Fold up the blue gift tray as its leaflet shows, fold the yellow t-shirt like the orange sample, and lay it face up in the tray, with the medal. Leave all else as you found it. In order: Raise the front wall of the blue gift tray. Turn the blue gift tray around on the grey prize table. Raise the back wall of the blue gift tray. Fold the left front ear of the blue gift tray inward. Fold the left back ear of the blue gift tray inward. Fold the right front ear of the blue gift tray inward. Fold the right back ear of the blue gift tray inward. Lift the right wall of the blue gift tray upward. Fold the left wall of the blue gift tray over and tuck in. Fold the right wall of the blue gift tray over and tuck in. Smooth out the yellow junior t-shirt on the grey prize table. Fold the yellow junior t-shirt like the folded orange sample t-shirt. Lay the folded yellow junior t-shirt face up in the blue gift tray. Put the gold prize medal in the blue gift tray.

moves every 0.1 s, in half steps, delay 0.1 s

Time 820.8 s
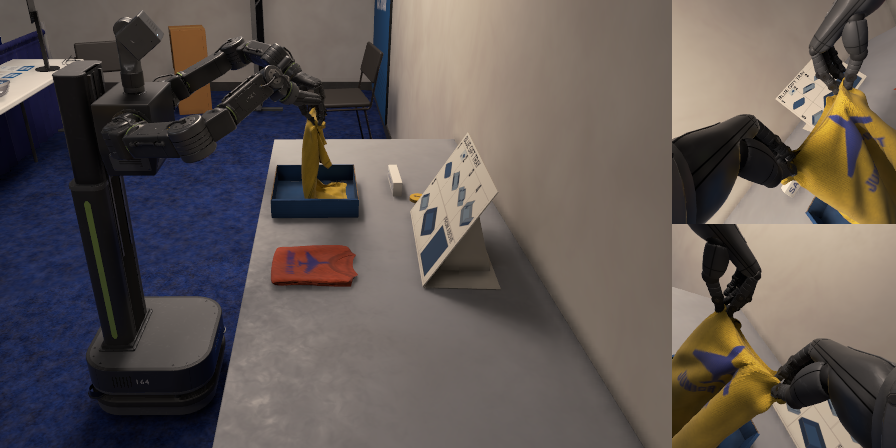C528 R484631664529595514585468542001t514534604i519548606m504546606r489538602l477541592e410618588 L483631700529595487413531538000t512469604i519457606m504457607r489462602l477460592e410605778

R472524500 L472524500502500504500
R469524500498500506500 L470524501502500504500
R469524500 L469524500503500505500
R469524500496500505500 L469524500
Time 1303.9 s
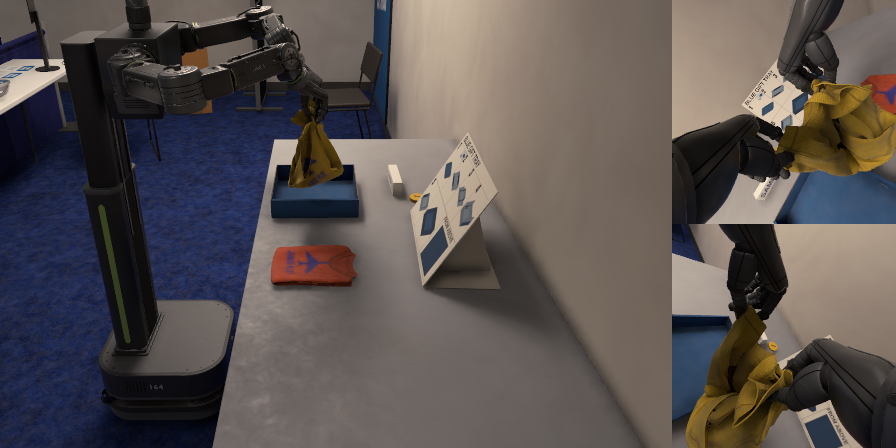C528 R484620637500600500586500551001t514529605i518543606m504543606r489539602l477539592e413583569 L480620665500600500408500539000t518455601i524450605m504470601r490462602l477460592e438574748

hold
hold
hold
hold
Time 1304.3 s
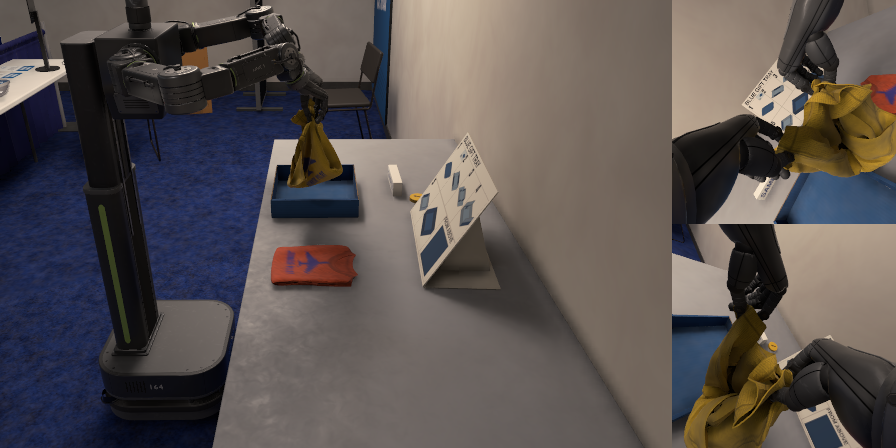C528 R484620637500600500586500551001t514529605i518543606m504543606r489539602l477539592e413583569 L480620665500600500408500539000t518455601i524450605m504470601r490462602l477460592e438574748

hold
hold
hold
hold
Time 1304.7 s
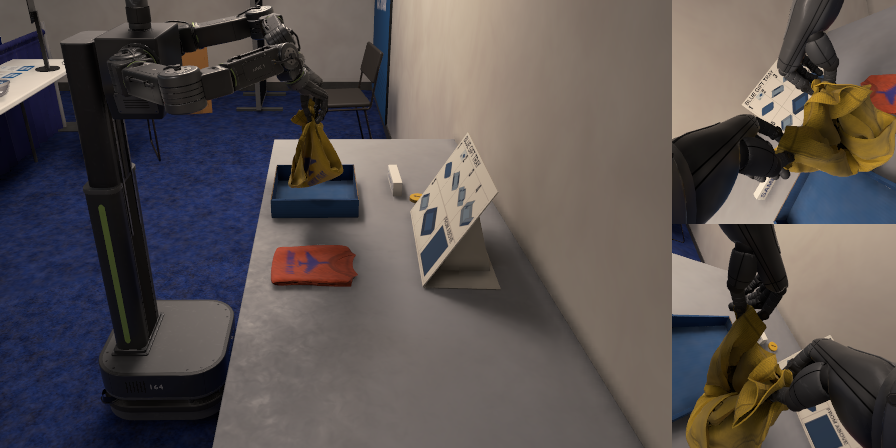C528 R484620637500600500586500551001t514529605i518543606m504543606r489539602l477539592e413583569 L480620665500600500408500539000t518455601i524450605m504470601r490462602l477460592e438574748

hold
hold
hold
hold
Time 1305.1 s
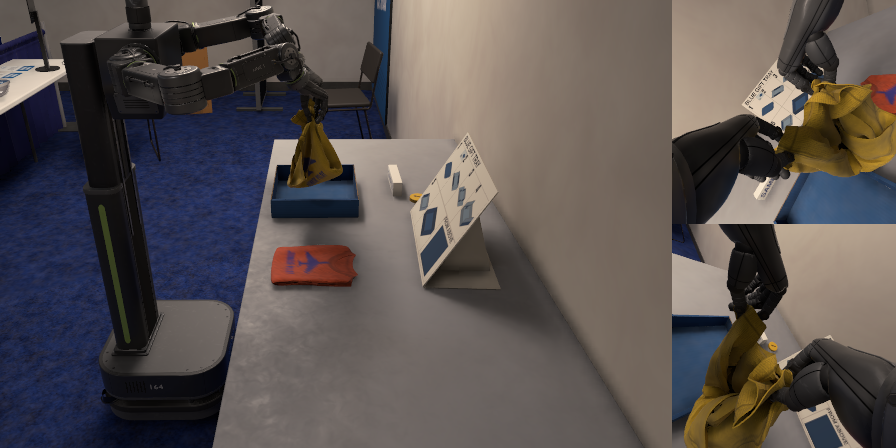C528 R484620637500600500586500551001t514529605i518543606m504543606r489539602l477539592e413583569 L480620665500600500408500539000t518455601i524450605m504470601r490462602l477460592e438574748

hold
hold
hold
hold
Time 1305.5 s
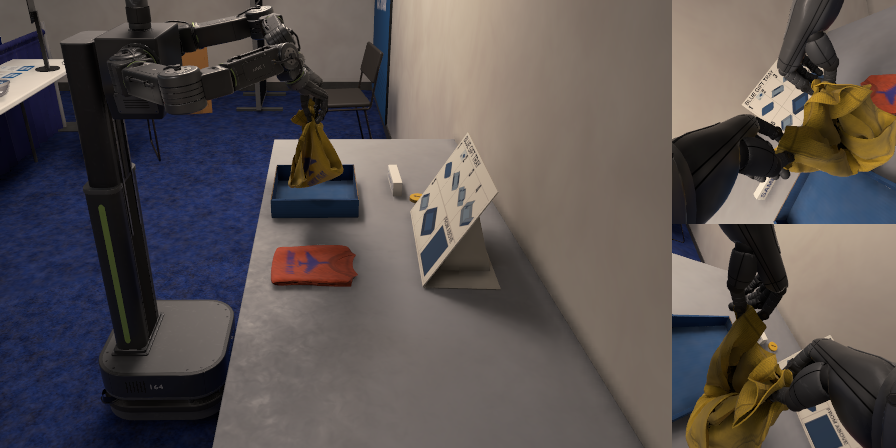C528 R484620637500600500586500551001t514529605i518543606m504543606r489539602l477539592e413583569 L480620665500600500408500539000t518455601i524450605m504470601r490462602l477460592e438574748

hold
hold
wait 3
R493498518 L494500516
R490500531500502500500 L492500532500502500500
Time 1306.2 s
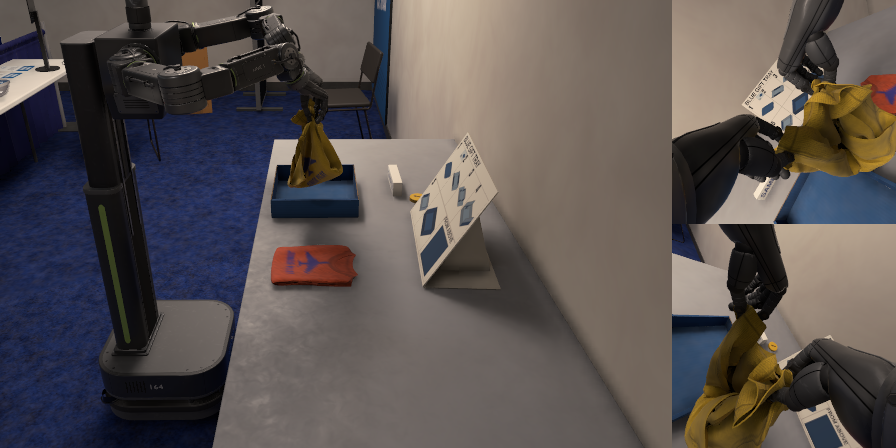C528 R484620637500600500586500551001t514529605i518543606m504543606r489539602l477539592e414583570 L480620665500600500408500539000t518455601i524450605m504470601r490462602l477460592e438574749

R487500544 L490500544
R486500545500504500500 L489500548500504500500
R486500545498504499500 L489500545
R487500544 L489500545501504498500
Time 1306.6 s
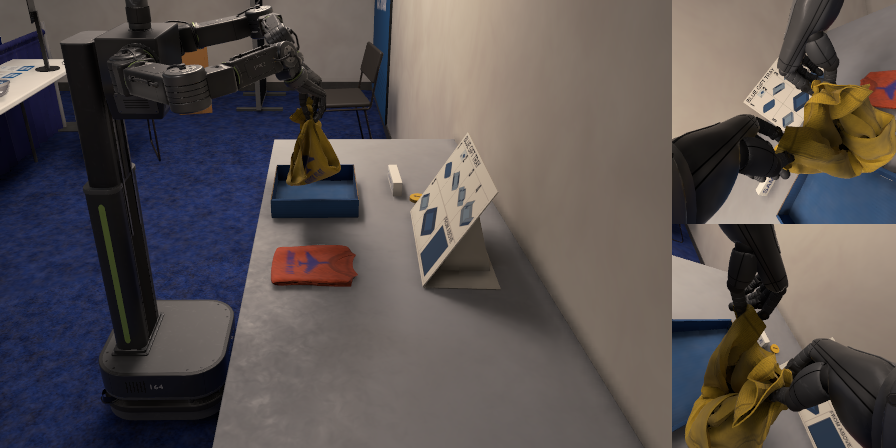C528 R482621643500600500586500550001t514529605i518543606m504543606r489539602l477539592e416583572 L479620671500600499409500541000t518455601i524450605m504470601r490462602l477460592e436575754

R487500544500504500500 L488500542
R487500544 L490500544
R486500545500504500500 L489502545502502501500
R484500544 L487502544
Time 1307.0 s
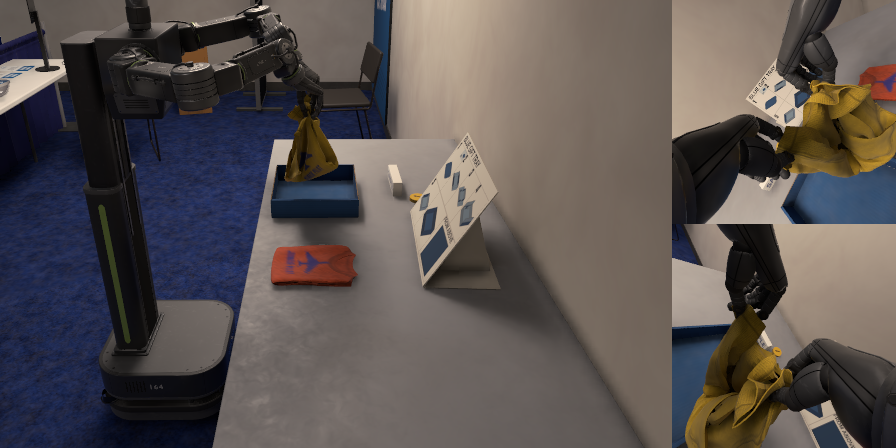C528 R481621651500600500588500548001t514529605i518543606m504543606r489539602l477539592e420582575 L477620678501600500409501542000t518455601i524450605m504470601r490462602l477460592e434575762

R484502544 L484504544500502500500e482502540
R483504543 L484504541e482500537
R483506543 L482506540e481502539
R482506540 L482506540e482504534
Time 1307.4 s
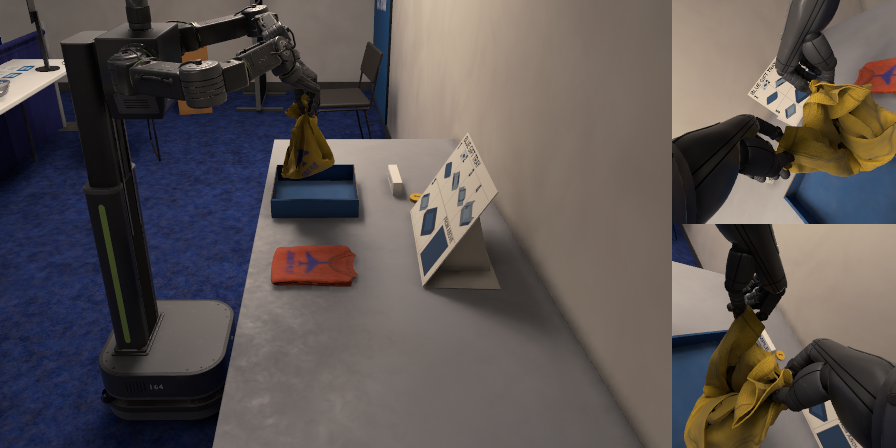C528 R478622659500600500588500547001t514529605i518543606m504543606r489539602l477539592e424582580 L475621687501600500410501543000t518455601i524450605m504470601r490462602l477460592e430576771

R482508540 L484508541
R482508540e519494527 L483508543
R481506542 L481508542
R483506543 L482506540
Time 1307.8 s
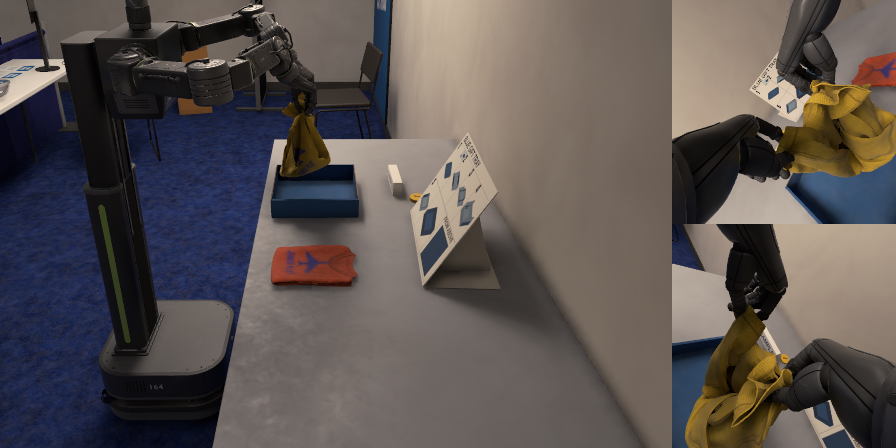C528 R475623665500600500588500547001t514529605i518543606m504543606r489539602l477539592e426582583 L473622693501600500410501543000t518455601i524450605m504470601r490462602l477460592e427577776

R482508540 L481508539
R482512537 L482512537
R482516534 L482518534
R482522532 L482522532
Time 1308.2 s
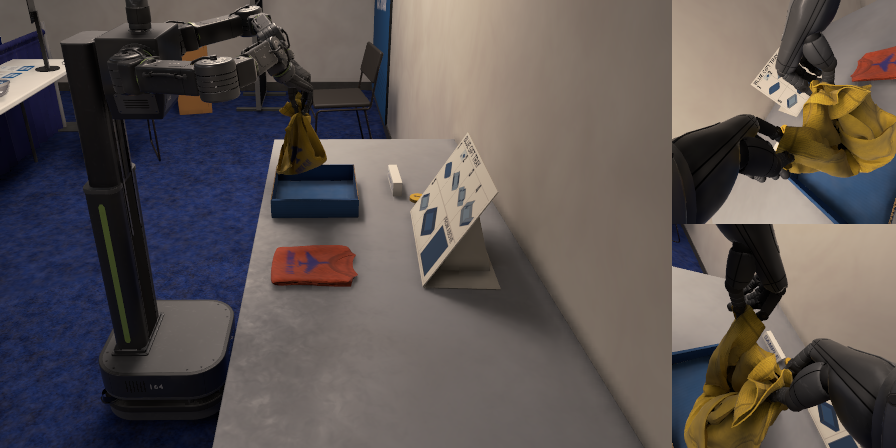C528 R472625673500600500588500547001t514529605i518543606m504543606r489539602l477539592e430582589 L470625700501600500410501543000t518455601i524450605m504470601r490462602l477460592e422579783

R480526530 L481526529
R480526527 L480526527
R480526527 L480526527
R480526527 L480528527
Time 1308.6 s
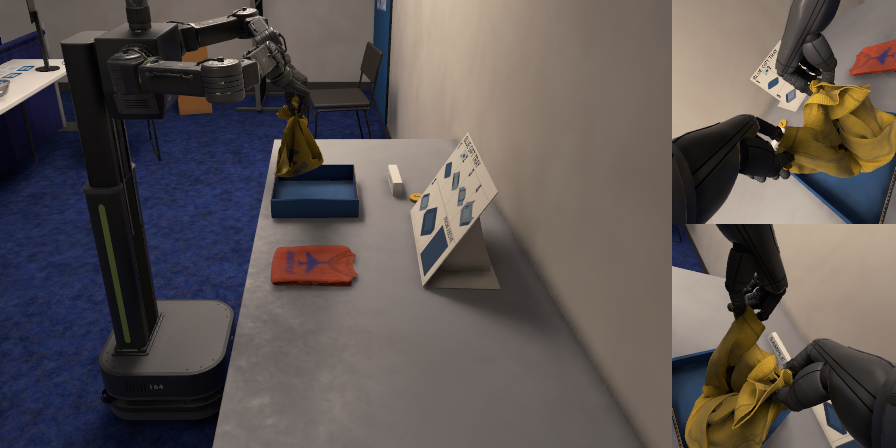C528 R470629677500600500588500547001t514529605i518543606m504543606r489539602l477539592e432584592 L467628705501600500410501543000t518455601i524450605m504470601r490462602l477460592e419581787

R482532522 L482532522
R484536516 L486536514e490514512
R488540508 L488538508e495512506
R489540504 L489540504
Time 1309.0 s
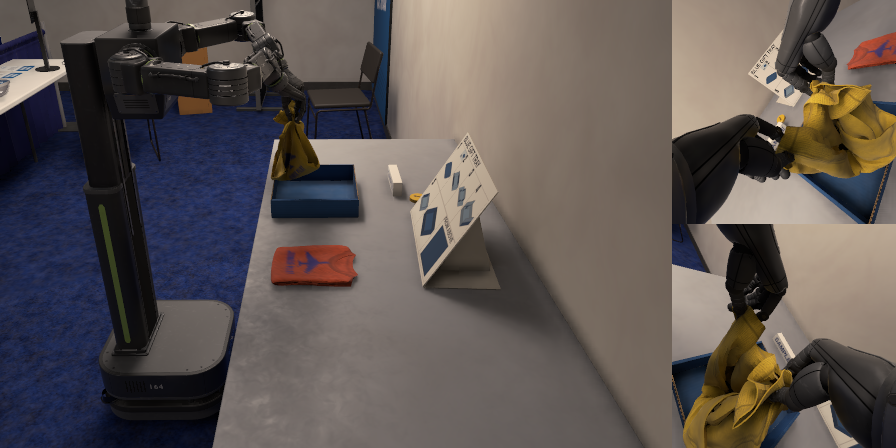C528 R467635682500600500588500547001t514529605i518543606m504543606r489539602l477539592e434587595 L464635709500600500410501543000t518455601i524450605m504470601r490462602l477460592e416584791

R490542502 L490540502
R490540502 L493542502
R493540502e502518507 L493542502
R496540502 L496540502
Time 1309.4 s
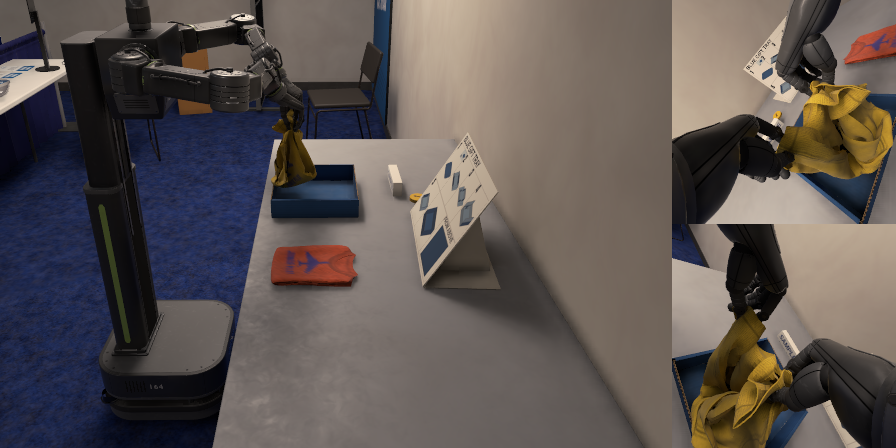C528 R466642682500600500588500547001t514529605i518543606m504543606r489539602l477539592e434591596 L463641710500600500410500543000t518455601i524450605m504470601r490462602l477460592e416587791

R498528499 L497528500
hold
hold
hold
